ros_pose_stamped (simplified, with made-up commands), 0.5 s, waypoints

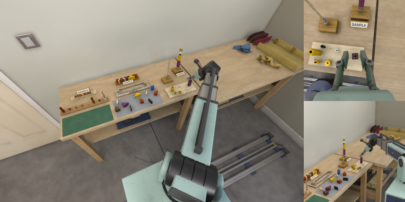R 635 -448 96, 57 9 -81, 15 -99 0, 34. Camera 24 141 838, 56 -23 -80, -39 -92 0
pose: {position: {x: 0.6347, y: -0.4480, z: 0.0961}, orientation: {x: -0.950, y: -0.069, z: -0.304, w: 0.023}}
gripper: {position: 0.0337}

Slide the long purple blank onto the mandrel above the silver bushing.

pose: {position: {x: 0.6343, y: -0.4496, z: 0.0643}, orientation: {x: -0.950, y: -0.069, z: -0.304, w: 0.023}}
